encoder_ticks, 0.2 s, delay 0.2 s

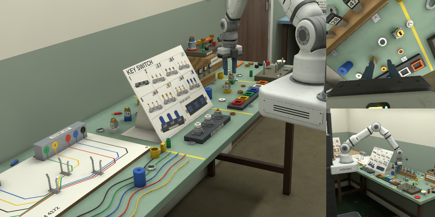R joints 23 51 92 1 37 -7, 596 -227 93, -1 1 -100, -29 -96 -1, 38. Torso joints 598. Base. Camera -633 1400 683, 68 -65 -35, -71 -71 -6
2311,2628,3100,2055,2473,1973,38,598,0,0,2048

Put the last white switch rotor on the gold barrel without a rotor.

2383,2761,2815,2050,2622,2045,38,598,0,0,2048
